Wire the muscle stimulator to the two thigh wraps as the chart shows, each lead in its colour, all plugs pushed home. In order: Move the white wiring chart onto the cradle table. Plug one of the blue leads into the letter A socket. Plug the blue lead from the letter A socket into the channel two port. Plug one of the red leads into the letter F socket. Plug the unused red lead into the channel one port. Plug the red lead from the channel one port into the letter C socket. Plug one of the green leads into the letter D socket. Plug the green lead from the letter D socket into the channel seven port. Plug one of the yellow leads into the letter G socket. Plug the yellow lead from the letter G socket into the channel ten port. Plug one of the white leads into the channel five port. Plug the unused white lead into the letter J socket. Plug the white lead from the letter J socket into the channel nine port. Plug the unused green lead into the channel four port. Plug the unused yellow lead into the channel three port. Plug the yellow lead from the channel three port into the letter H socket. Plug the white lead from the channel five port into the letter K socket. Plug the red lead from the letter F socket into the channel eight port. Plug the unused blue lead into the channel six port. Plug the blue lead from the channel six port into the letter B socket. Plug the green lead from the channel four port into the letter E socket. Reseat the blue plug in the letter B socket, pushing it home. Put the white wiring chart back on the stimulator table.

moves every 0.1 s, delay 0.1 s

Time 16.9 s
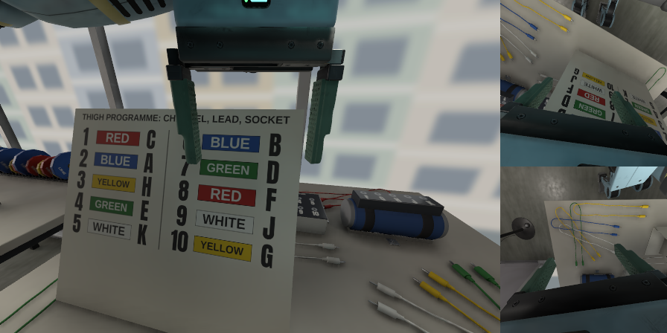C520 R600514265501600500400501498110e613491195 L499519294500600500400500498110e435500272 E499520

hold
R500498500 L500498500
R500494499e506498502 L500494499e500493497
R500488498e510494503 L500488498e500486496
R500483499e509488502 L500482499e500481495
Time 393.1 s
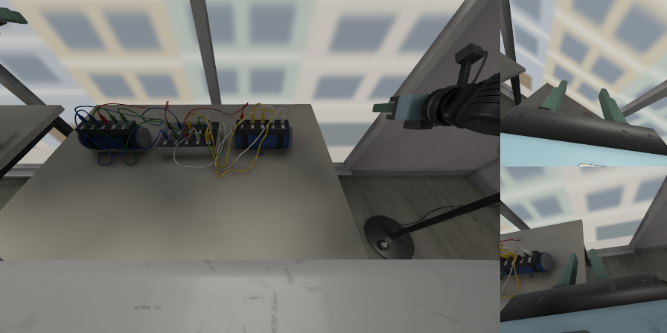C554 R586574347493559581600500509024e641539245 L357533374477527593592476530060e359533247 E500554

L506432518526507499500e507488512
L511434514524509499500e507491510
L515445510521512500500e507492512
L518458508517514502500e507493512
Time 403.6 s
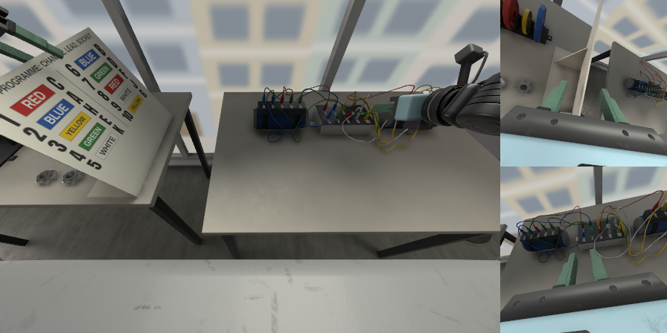C554 R586574347493559581600500509024e641539245 L374553365532581550593463501060e370522263 E500554

hold
hold
L499500500500500500494
hold
L500500500500500500494
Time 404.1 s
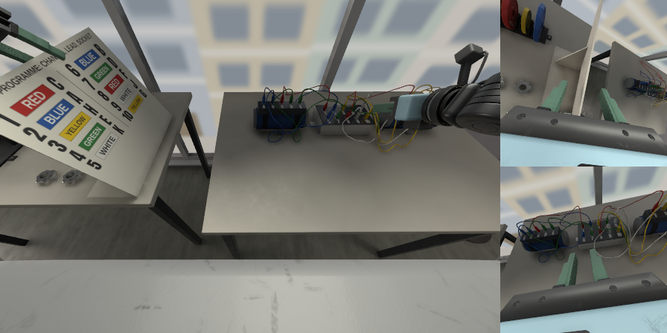C554 R586574347493559581600500509024e641539245 L374553365532581550593463501054e369523263 E500554

hold
L500500500500500500494
hold
L500500500500500500494
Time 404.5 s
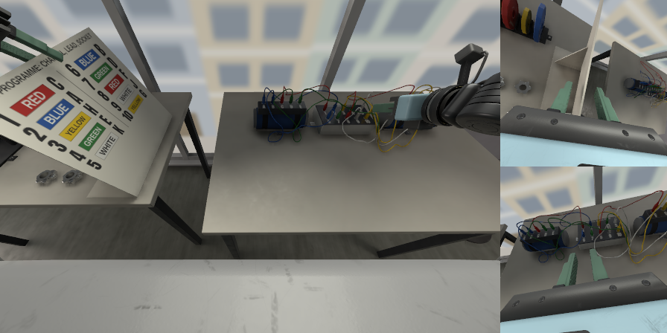C554 R586574347493559581600500509024e641539245 L374553365532581550593463501042e369523263 E500554

hold
L500500500500500500494
hold
L500500500500500500494
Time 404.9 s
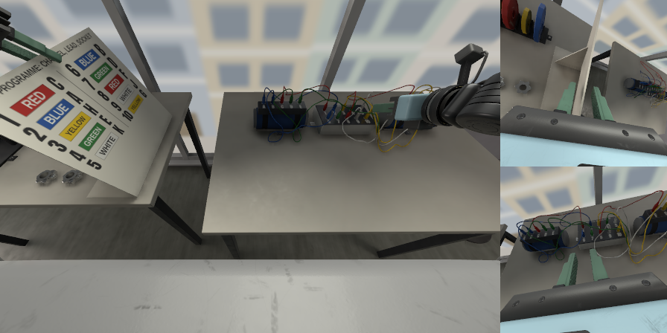C554 R586574347493559581600500509024e641539245 L374553365532581550593463501030e369523263 E500554

hold
L500500500500500500494
hold
L500500500500500500494
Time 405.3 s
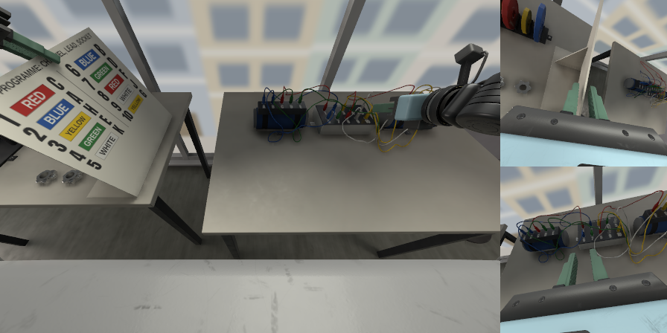C554 R586574347493559581600500509024e641539245 L374553365532581550593463501018e369523263 E500554

hold
L500500500500500500496
hold
L500500500500500500497
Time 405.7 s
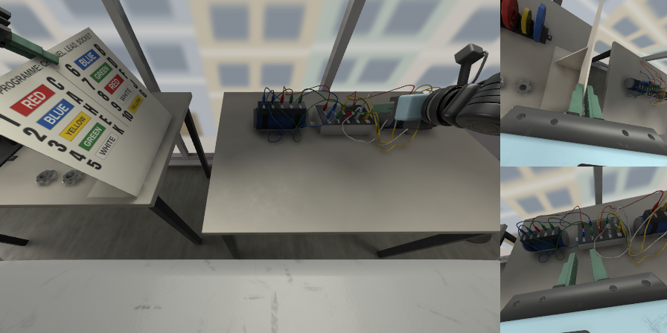C554 R586574347493559581600500509024e641539245 L374553365532581550593463501006e369523263 E500554

hold
hold
hold
L500496500
L500490500
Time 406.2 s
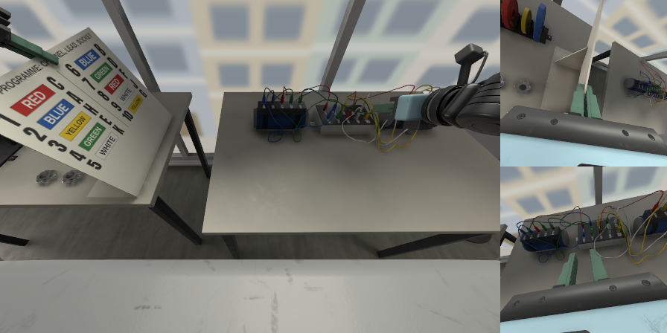C554 R586574347493559581600500509024e641539245 L374553365532580550593463501003e369523263 E500554

L501481500
L503474499501501499500
L511469494501504499500
L519470490501509499500
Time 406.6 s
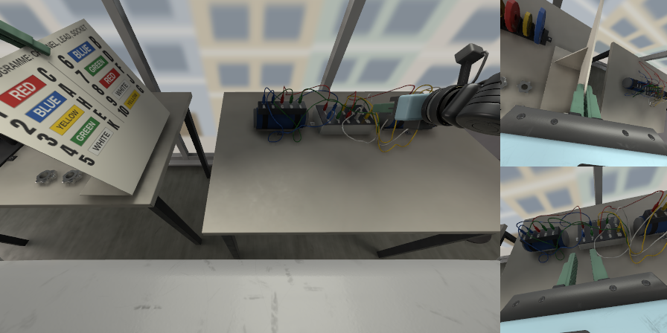C554 R586574347493559581600500509024e641539244 L375546365532581549593463500003e371520264 E500554

L526477487501514499500
L530486484501516499500
L531492483500517499500e499496496
L531495483500518499500e500497499
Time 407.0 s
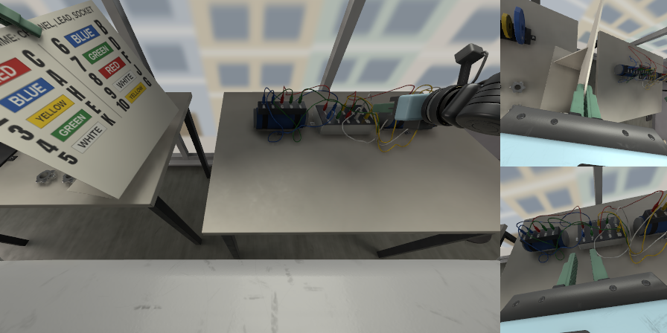C554 R586574347493559581600500509024e641539244 L383537360540580544592463485003e372517263 E500554

L530497485500518500500e501499501
L529498485500519500500e502499502
L527500484500519499500
L526500485500518499500
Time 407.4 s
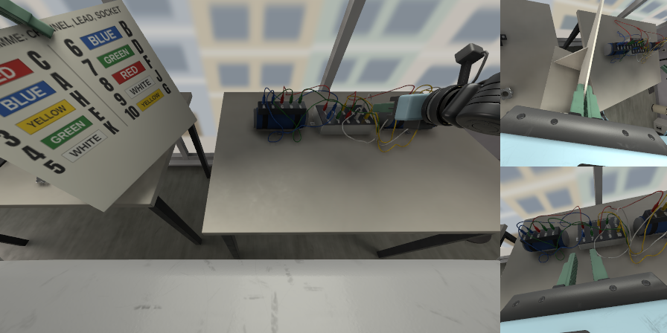C554 R586574347493559581600500509024e641539244 L398536353551581530583463457003e372516263 E500554

L526499485499518499500
L527498484499519500500
L527499484500519500500
L527499484500518499500
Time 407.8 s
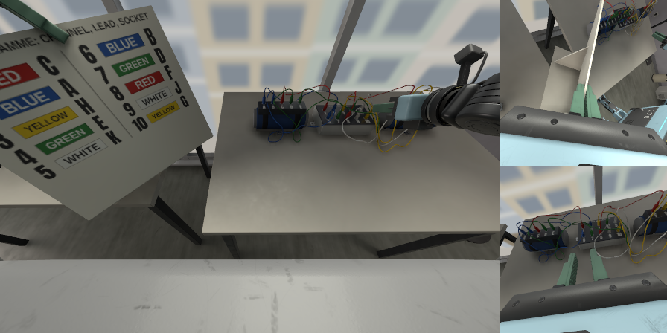C554 R586574347493559581600500509024e641539245 L410536346558581514567463436003e374516266 E500554

L527499484499518499500
L528499483499518500500
L529500483500517500500e507496505
L529499483500516499500e507495504
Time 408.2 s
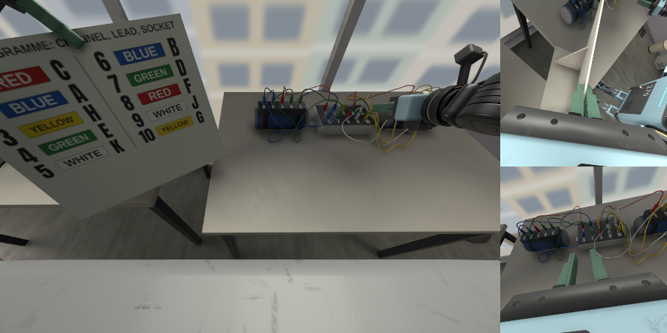C554 R586574347493559581600500509024e641539245 L422536339559581497546463419003e377516269 E500554

L524499485499513500500
L520499488499510500500
L515499492499506500500
L509499495500503500500
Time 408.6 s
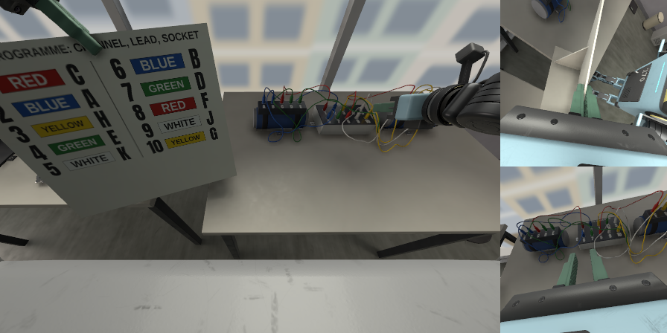C554 R586574346493559581600500509024e641539244 L434536332557580485528463411003e379514271 E500554

hold
L501499499499500499500
L500499500
L500499500499500500500
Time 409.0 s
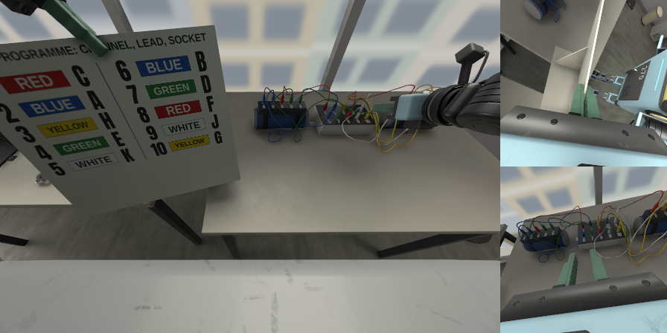C554 R586574346493559581600500509024e641539244 L436535331557580484526463411003e380514271 E500554

hold
hold
L500499500499500500500
hold
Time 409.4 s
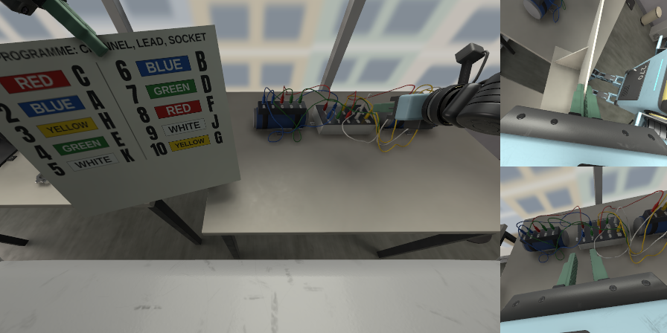C554 R586574346493559581600500509024e641539244 L436535331557580483526463411003e380514271 E500554

B500499499
B501495491
B501488476
L502499500 B501480461
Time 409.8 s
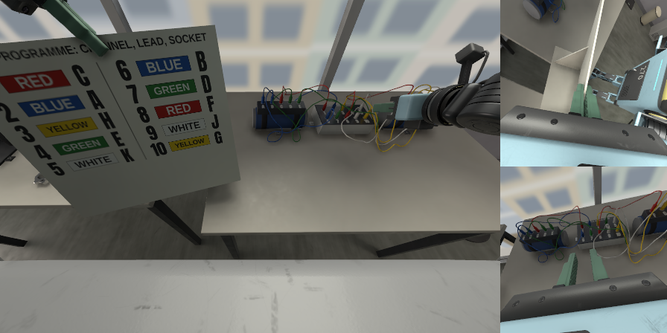C554 R586574346493559581600500509024e642539244 L436536331557580483526463411003e381514272 E500554

B502474450
B502470444
B502471445
B502475453
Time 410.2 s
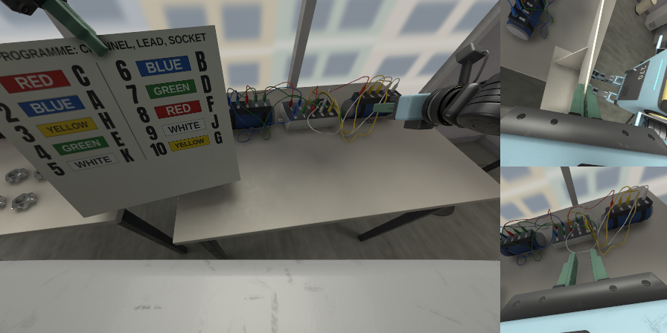C554 R586574346493559581600500509024e641539244 L436536331557580483526463411003e380514271 E500554

B501482465
B500491481
hold
hold
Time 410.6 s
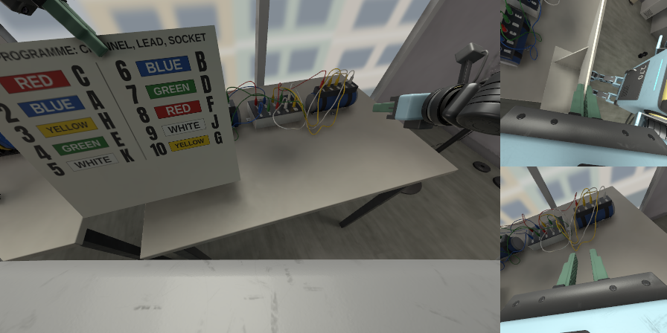C554 R586574347492559581600500509024e640539244 L436535331557581483526463411003e379514271 E500554

hold
hold
hold
hold
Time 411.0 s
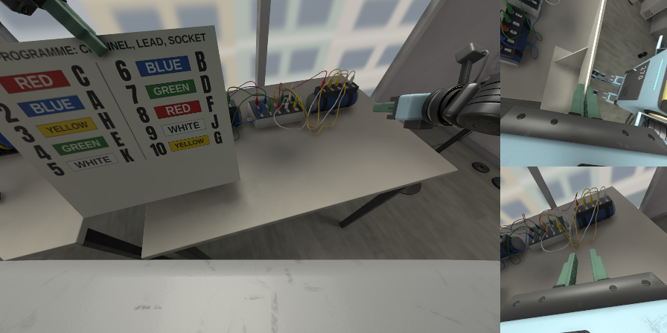C554 R586574346493559581600500509024e641539244 L436536331557580483526463411003e380514271 E500554

hold
L503499501
L509499502
L517499504
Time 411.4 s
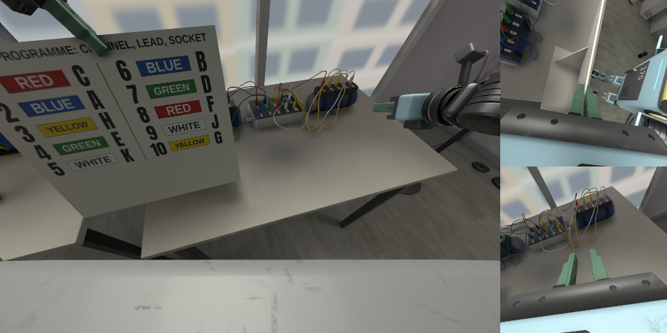C554 R586574346493559581600500509024e641539244 L437536331557580483526463411003e380514272 E500554

L524499505
L532499507
L538499509
L541499510e526493516
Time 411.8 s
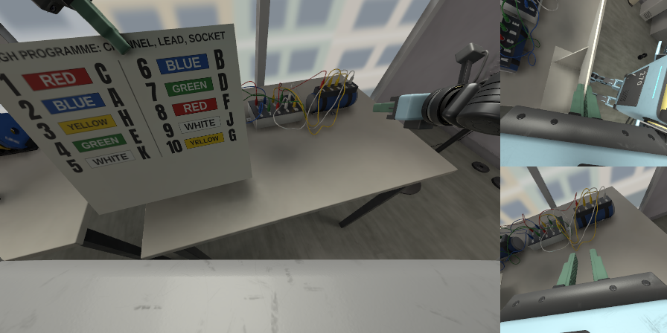C554 R586574346493559581600500509024e641539244 L445535333557580483526463411003e385513276 E500554

L542499510e528492516
L542499510e530494516
L542499510
L542501510
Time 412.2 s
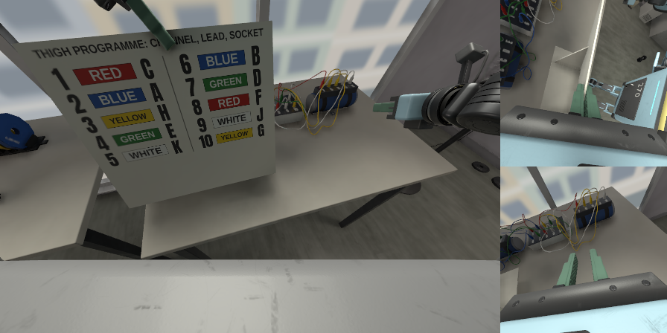C554 R586574346493559581600500509024e641539244 L465535339557580483526463411003e397510283 E500554

L542500510
L541505510499501500500
L538509509
L533517508
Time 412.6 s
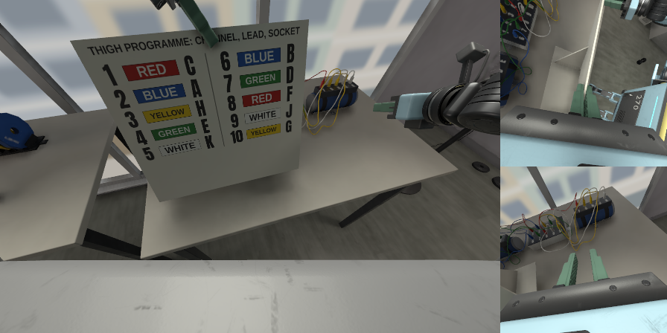C554 R586574346493559581600500509024e641539244 L484536343557580482525463411003e412511290 E500554

L526523506
L515527503e506509504
L506526501
L501520500
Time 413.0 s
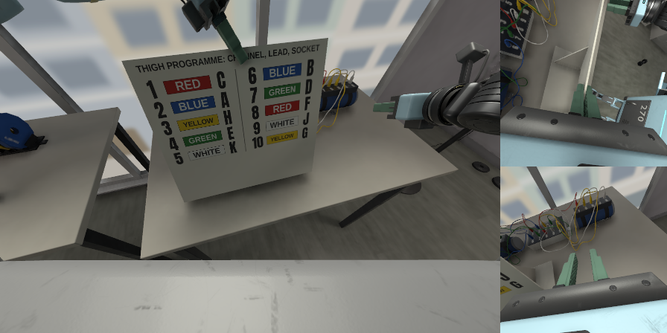C554 R586574346493559581600500509024e641539244 L496546346557580483525463411003e420515294 E500554

L500513499
L500507499
L499504499
hold
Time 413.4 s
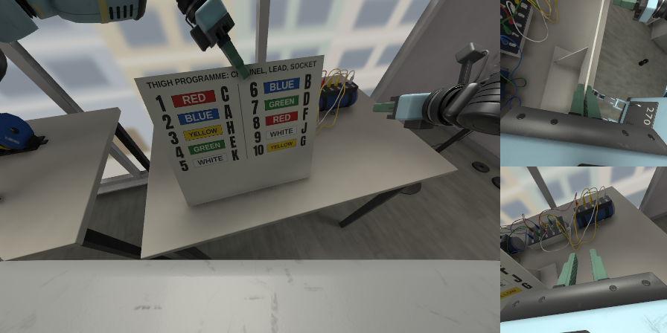C554 R586574346493559581600500509024e641539244 L496553346557580482525462411003e419517295 E500554

hold
L500503500
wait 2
L500501500
L500500500500500500540
L500500500500500500540
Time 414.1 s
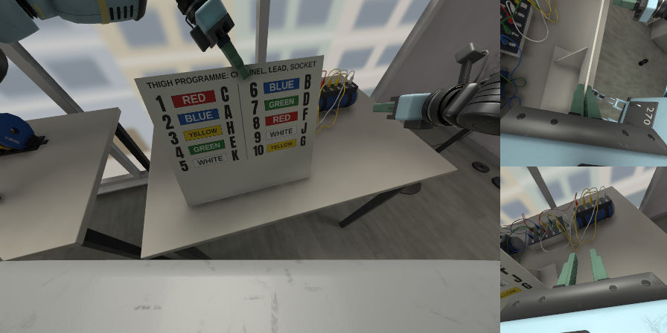C554 R586574346493559581600500509024e641539245 L496553346557580482525462411003e419517295 E500554

L500499500500500500540
L500499500500500500535
L500500500
hold
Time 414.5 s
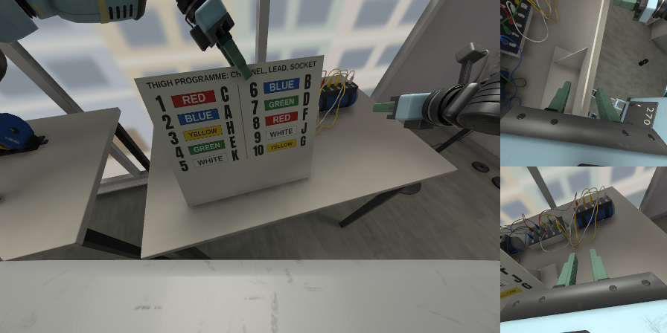C554 R586574346493559581600500509024e641539244 L496553346557580482525462411054e419517295 E500554

L500500500
L499496501
L499490504
L498482507
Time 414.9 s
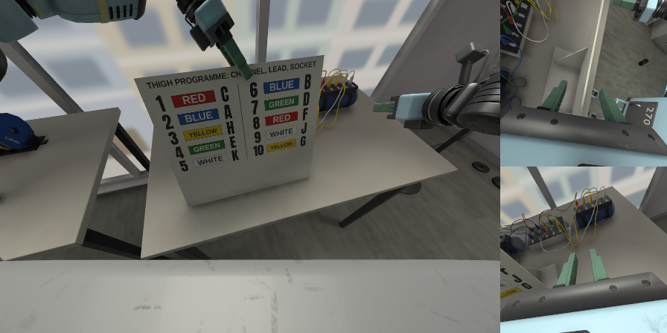C554 R586574346493559581600500509024e641539244 L496552346557580482525462411061e419517295 E500554

L498475509
L497471511
L497471511
L498473511
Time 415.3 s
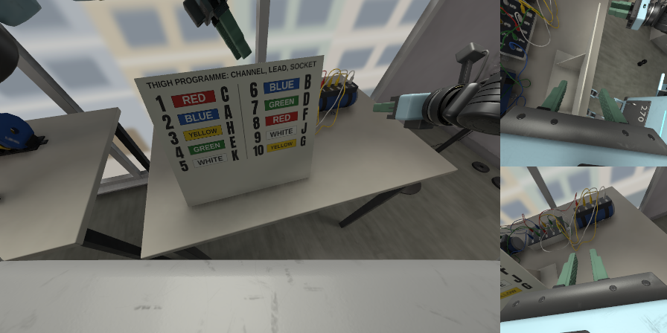C554 R586574346493559581600500509024e641539244 L495542350557580482525462411061e426515295 E500554

L498476510
L498481508
L499487505
L500494502
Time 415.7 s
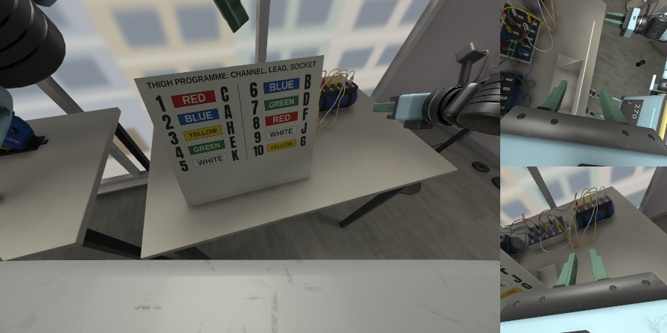C554 R586574346493559581600500509024e641539244 L493531355557580482525463411061e441514295 E500554

hold
L498500500
L499500500
hold
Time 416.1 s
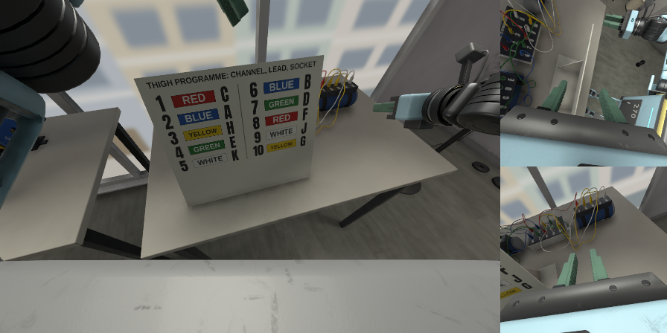C554 R586574346493559581600500509024e641539244 L493530355557580482525463411061e448514294 E500554

hold
hold
hold
hold
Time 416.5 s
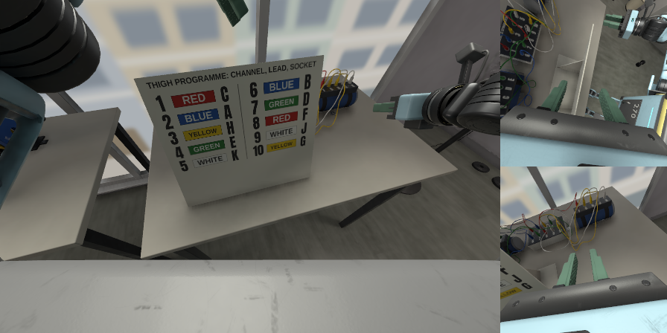C554 R586574346493559581600500509024e641539244 L493530355557580483525463411061e448514294 E500554

hold
hold
hold
hold
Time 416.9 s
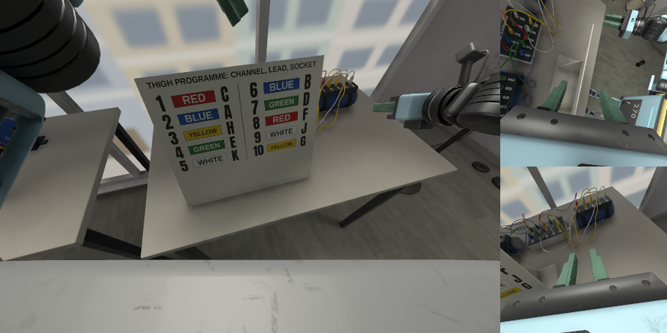C554 R586574346493559581600500509024e641539244 L493530355557580483525463411061e448514294 E500554

hold
hold
hold
hold
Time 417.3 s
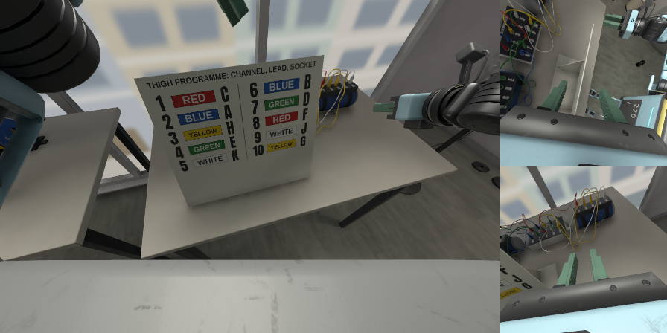C554 R586574346493559581600500509024e641539244 L493530355557580483525463411061e448514294 E500554

done
